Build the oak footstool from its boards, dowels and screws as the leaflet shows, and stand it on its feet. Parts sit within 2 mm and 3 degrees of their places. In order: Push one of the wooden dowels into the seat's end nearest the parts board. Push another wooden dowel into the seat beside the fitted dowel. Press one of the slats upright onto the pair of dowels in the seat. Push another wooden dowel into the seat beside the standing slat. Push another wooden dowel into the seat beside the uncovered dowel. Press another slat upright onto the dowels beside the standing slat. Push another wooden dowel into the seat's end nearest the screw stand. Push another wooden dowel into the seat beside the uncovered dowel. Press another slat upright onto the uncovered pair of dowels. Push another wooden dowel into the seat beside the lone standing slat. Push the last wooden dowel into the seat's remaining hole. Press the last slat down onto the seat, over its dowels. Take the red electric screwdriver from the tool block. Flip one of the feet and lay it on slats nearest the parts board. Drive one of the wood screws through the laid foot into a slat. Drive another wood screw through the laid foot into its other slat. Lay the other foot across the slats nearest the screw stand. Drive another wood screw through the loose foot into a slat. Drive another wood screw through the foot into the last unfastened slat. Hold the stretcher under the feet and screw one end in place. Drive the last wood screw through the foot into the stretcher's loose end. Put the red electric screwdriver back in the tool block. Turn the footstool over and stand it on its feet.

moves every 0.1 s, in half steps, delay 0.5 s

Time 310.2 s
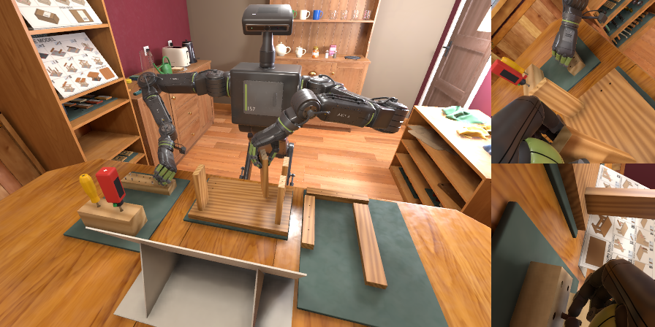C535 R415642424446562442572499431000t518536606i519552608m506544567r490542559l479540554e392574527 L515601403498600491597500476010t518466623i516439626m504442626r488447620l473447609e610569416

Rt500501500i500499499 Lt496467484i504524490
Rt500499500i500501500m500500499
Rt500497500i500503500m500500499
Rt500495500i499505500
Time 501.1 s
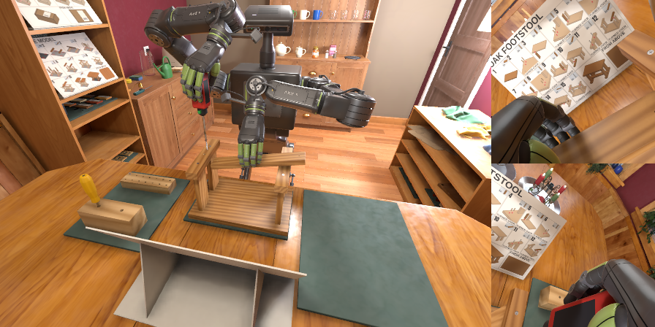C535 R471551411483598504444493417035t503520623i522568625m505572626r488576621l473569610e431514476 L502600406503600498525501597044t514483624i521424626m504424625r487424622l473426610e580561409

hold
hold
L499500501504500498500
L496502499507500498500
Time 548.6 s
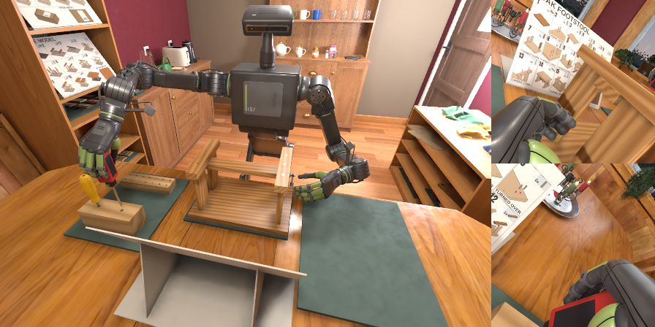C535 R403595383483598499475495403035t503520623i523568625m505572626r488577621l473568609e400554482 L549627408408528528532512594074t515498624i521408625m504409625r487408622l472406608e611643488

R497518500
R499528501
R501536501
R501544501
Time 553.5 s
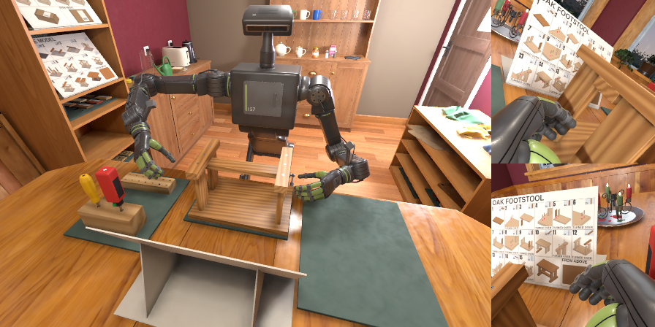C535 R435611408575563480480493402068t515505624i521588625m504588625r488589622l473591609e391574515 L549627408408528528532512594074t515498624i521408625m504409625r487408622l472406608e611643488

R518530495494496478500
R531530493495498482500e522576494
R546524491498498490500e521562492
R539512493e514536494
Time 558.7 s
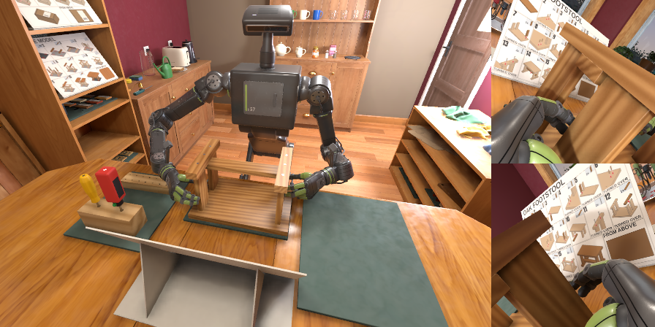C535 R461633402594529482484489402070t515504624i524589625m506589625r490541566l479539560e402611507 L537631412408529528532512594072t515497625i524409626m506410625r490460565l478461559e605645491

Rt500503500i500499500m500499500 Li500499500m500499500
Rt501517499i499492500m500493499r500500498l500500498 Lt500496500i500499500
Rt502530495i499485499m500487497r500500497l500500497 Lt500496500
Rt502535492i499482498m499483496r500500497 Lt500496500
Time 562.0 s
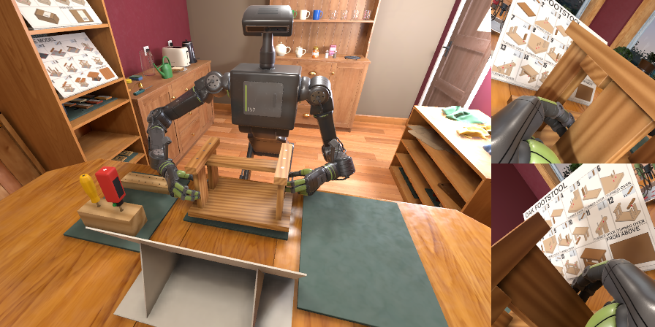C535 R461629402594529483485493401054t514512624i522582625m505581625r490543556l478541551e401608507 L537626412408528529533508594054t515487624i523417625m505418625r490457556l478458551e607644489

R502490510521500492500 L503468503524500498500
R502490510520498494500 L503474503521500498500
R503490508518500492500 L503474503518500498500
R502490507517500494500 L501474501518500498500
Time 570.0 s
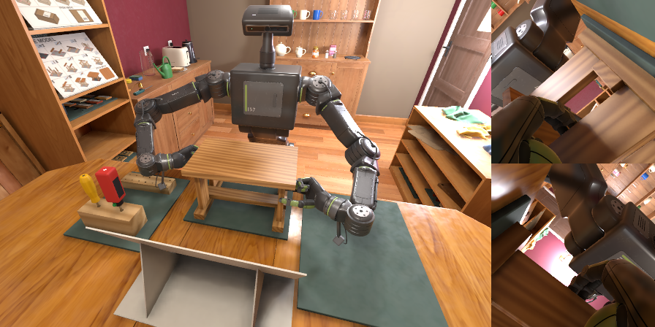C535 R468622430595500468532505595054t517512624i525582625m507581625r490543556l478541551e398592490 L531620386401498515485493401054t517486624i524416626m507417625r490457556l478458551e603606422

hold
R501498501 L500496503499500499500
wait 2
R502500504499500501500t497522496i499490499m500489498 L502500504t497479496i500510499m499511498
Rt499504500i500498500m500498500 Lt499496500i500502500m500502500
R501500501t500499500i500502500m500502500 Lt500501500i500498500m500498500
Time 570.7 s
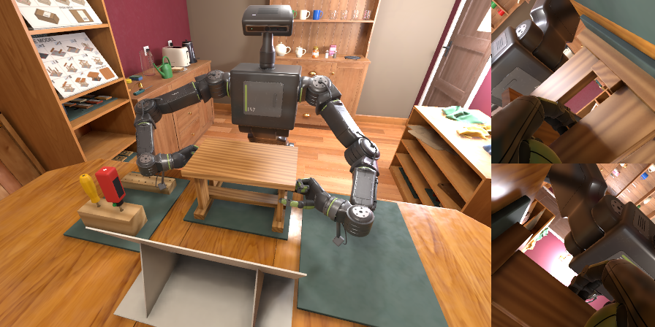C535 R468622430595500468532505595054t517512624i525582625m507581625r490543556l478541551e398592490 L531620386401498515485493401054t517486624i524416626m507417625r490457556l478458551e602606422

R501500501t500497500i500504500m500504500 Lt500503500i500496500m501496500
Rt500492499i500508500m500508500r500499501l500499501 Lt500509499i500492500m500492500r500501501l500501501
Rt499486499i500513500m500513500r500497503l501498503 Lt499515499i500488500m500489500r500502504l500501504
Rt499491500i500507500m500508500r500498506l501498505 L501498501500500500500t499511500i500494500m499494500r500501503l500501503
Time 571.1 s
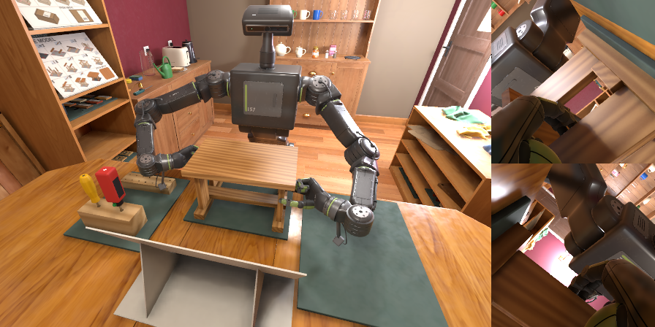C535 R468622430595500469531505595056t517511624i524582625m507581625r490543556l478541551e398592489 L531620386401499515485493401055t516487624i524416626m507417625r490457556l478458551e602606422

Rt499497500m499503500 Lt499504500i500500499r500501506l501502503
Rt499502500r500500503 Lt499498501i500502500r500501505l501502503
Rr500500502l500500502 Lt499498500r500501505l501501503
R493492504499502501500r500500502 L507494501499498501500r500500502
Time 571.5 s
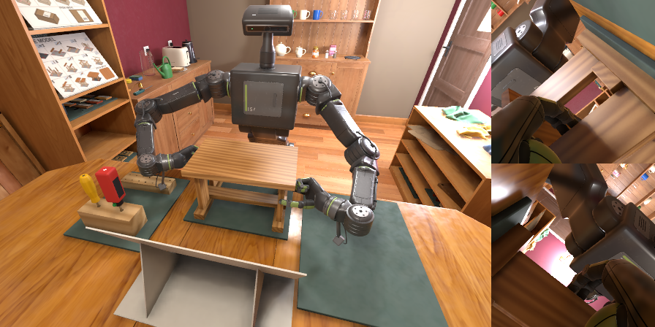C535 R468622430595500468532506595074t516502624i524592626m507590625r490541557l478540552e398592489 L531620386401499515485493401074t517497624i524407626m507409625r490458558l478459553e602606422

R476482511496506502500r500500502l500500502 L524482498496494502500r500500502l501500502
R460472517489510503500r500500502 L545472496490490502500
R446464523483512503500r500500502l500500502 L562466495483488503500
R443460526478510506500 L565462495477490504500l500499501
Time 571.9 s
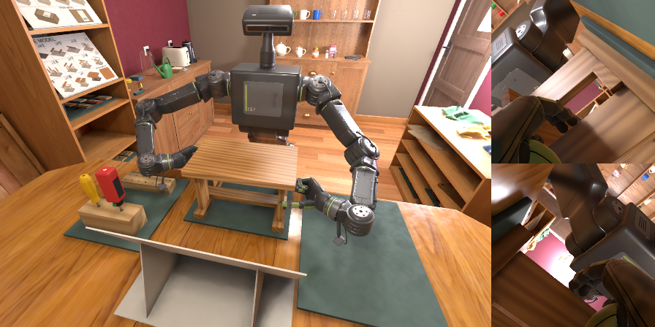C535 R468622430595500468532506595079t515500624i524594625m506594625r490540563l479539556e398592489 L531620386401499515485493401079t515500625i524406626m506407625r490460564l478462557e602606422

R453456524475508509500 L555458500473492505500
R467456521472504509500 L541454503470496505500
R479454519471500511500 L530454506469500504500
R487454520471500511500 L523454508469500504500
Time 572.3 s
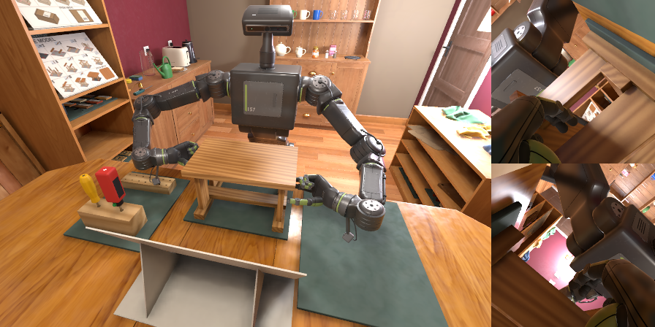C535 R460617433592499462538513592078t515500624i524594625m506593625r490540565l478539559e394588498 L539615385400498508492486401079t515500624i524406626m506407625r490460566l479462559e611604425

R488454519468500511500 L520454511468500505500
R489456517471498511500 L519456509470500505500
R491462516478498509500 L517462508475500504500
R493472510483500506500 L511472505482500502500
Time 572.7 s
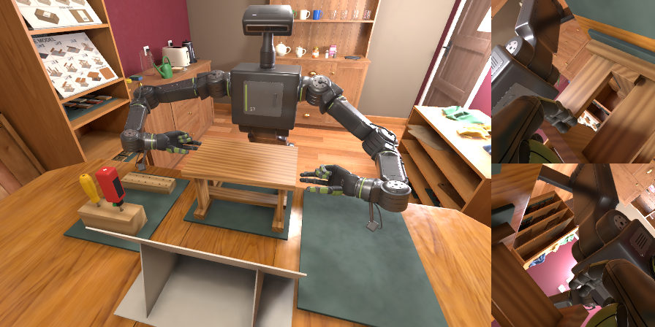C535 R451608437591498459539535585078t515500624i524594625m506593625r490540566l478539560e392581509 L549606385400497505496464407079t515500624i524406626m506407625r490460566l479461560e621599429

R497488506
R500494503497500500500 L501496501
hold
hold
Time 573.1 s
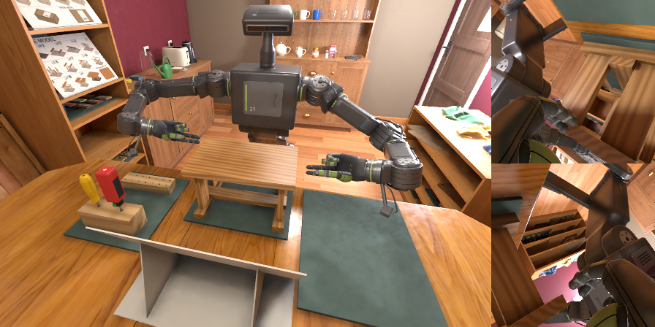C535 R449598441592496460535555576078t515500624i524594625m506593625r490540566l478539560e391577516 L553597387400495506498444417079t515500624i524406626m506407625r490460566l479461560e627595432

hold
hold
R500500503 L500498503
hold
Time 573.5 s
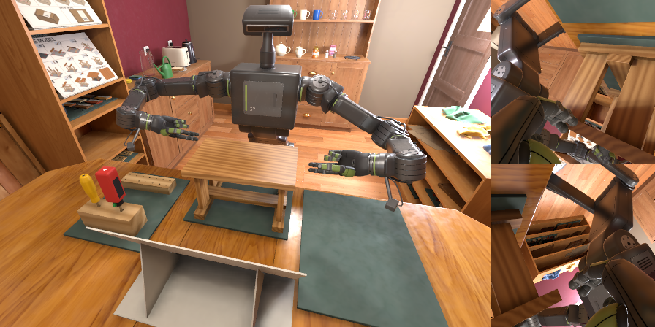C535 R448597441592496460535558574078t515500624i524594625m506593625r490540566l478539560e391576517 L553596387400495506498442419079t515500624i524406626m506407625r490460566l479461560e628594432

R500500500
hold
hold
hold
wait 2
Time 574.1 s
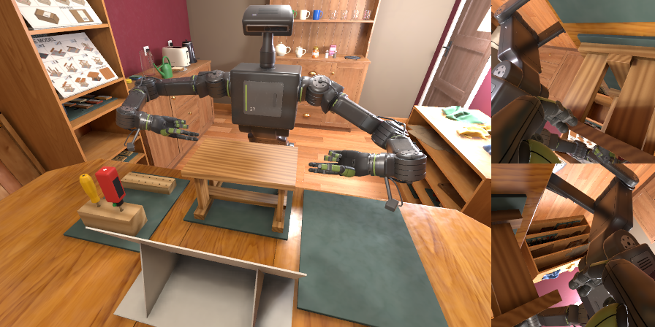C535 R448597441592496460535558574078t515500624i524594625m506593625r490540566l478539560e391576517 L553596387400495506498442419079t515500624i524406626m506407625r490460566l479461560e628594432

hold
hold
hold
hold
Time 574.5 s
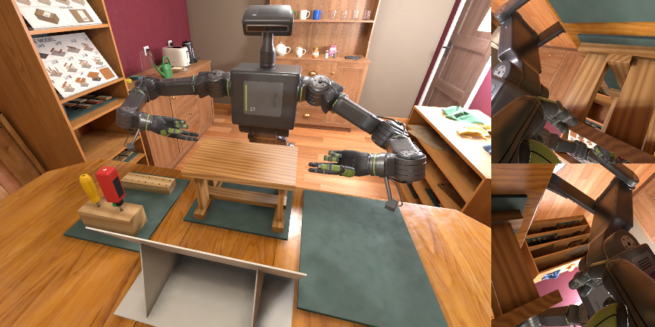C535 R448597441592496460535558574078t515500624i524594625m506593625r490540566l478539560e391576517 L553595387400495506498442419079t515500624i524406626m506407625r490460566l479461560e628594432

hold
hold
hold
hold
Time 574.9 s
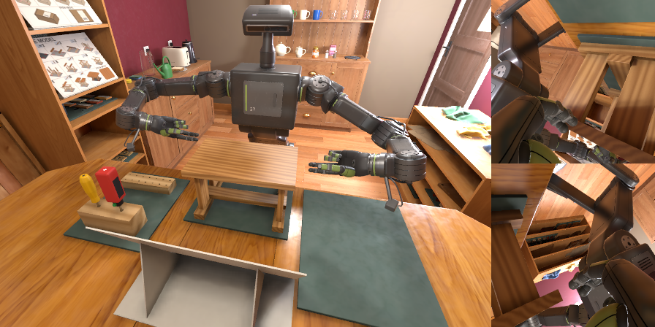C535 R448597441592496460535558574078t515500624i524594625m506593625r490540566l478539560e391576517 L553596387400495506498442419079t515500624i524406626m506407625r490460566l479461560e628594432

done
